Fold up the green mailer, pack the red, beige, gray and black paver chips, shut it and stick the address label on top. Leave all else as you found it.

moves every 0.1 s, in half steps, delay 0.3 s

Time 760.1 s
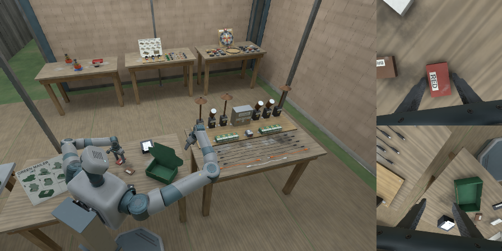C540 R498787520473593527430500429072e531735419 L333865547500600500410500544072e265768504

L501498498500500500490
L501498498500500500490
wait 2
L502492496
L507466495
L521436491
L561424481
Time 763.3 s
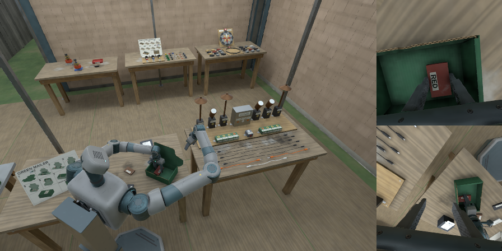C540 R499787520473593527430500429072e531735418 L429863517500600500410500544054e344785518

hold
hold
L496496500
L494496499
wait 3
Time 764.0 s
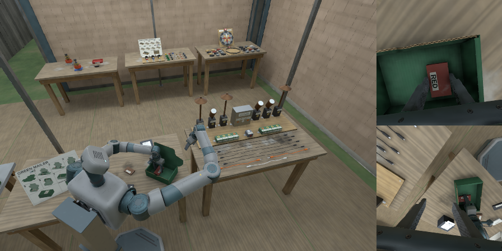C540 R499787520473592527430500429072e531735418 L429864518500600500410500544054e344786518

L498498499500500500518
hold
hold
hold
hold
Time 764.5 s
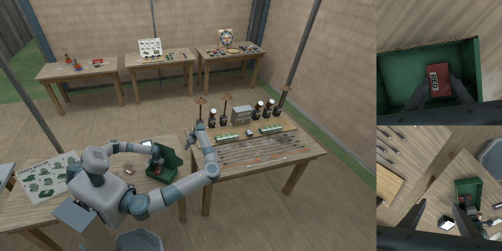C540 R499787520473592527430500429072e531735418 L428864518500600500410500544054e344786518

hold
L498492499
L498458499
L498414499e501456519
L498374499500502500500e502434526
L496352498e502422529
L496342498500504500500e506418526
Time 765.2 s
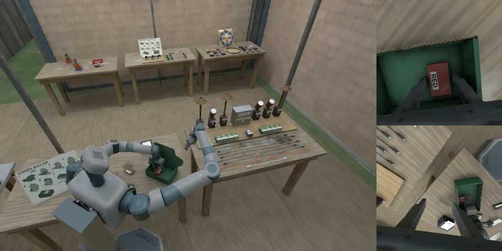C540 R499787520473592527430500429072e531735418 L428862517500600500410500544072e344785519

L498338499500504500500e510416524
L498340499499504502500e512414520
L497340501499504502500
L494340506499504502500e509388516
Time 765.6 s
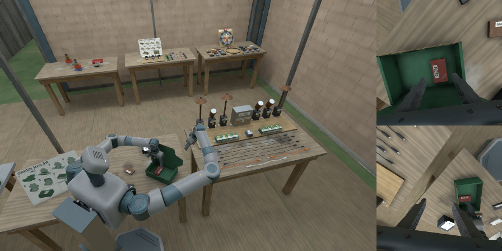C540 R499787520473592527430500429072e531735418 L428842518500600501410500544072e343772523

L490342518499504502500e504374514
Re496498507 L481352542500504500500e487362511
L473370570500504500500e477390505
L464404603500504500500e471426502
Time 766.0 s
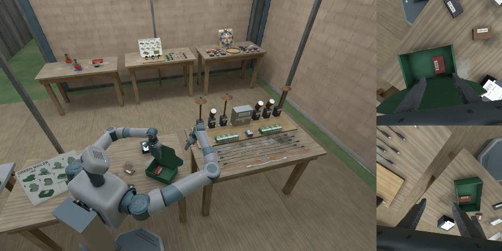C540 R499787520473592527430500429072e531735418 L428811518500600501412500547072e345756527

L455438628498504499500e470458501
L450476641498504499500
L448506645500504500500
L453546631502504501500
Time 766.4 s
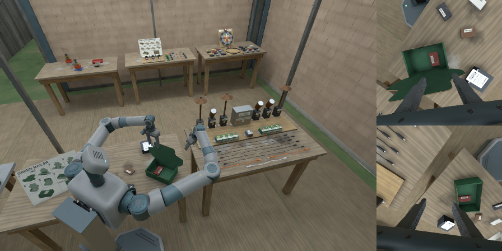C540 R499787520473592527430500429072e531734418 L425788529500600501413499549072e341736528

L459584612502504501500
L472620576503504499500
L484644541503504499500
L492658514504504500500e504586497
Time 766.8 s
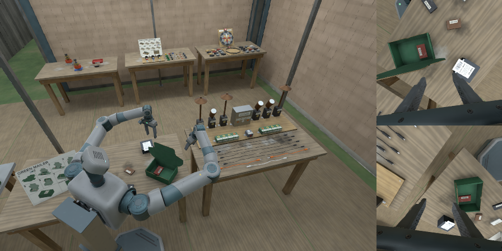C540 R498787520473593527430500429072e531734418 L418786551500600499414501551072e336734529

L496660503e508592493
L497650496e512588491
L497636496e513580489
L499590497
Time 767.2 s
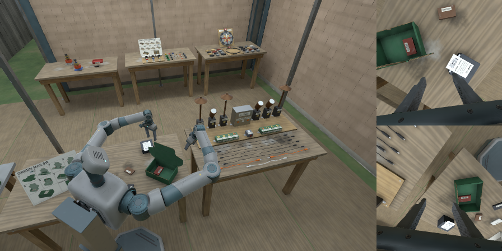C540 R498787520473593527430500429072e531734418 L413810564500600499416500553072e335747529

hold
L499508497
hold
hold
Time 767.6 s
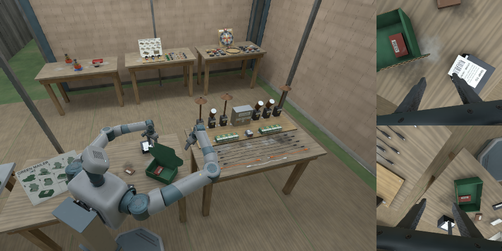C540 R499787520473593527430500429072e531734418 L413834564499600500416499554072e336760527

hold
B501502504
B502506512
B503511521
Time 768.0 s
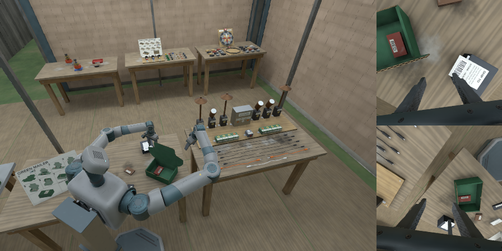C540 R498787520473592527430500429072e531734418 L413835563500600501416499554072e336761527

R492498502498500499500 B504515529
B505520537
B506524545
B507527552
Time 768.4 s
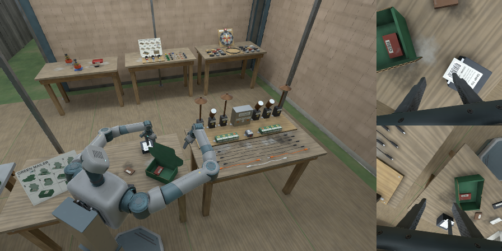C540 R495787524472592526432500427072e528734425 L408835565499600501415499552072e329761527

B508530559
B508533565
R496496498 B509536570
B509539574
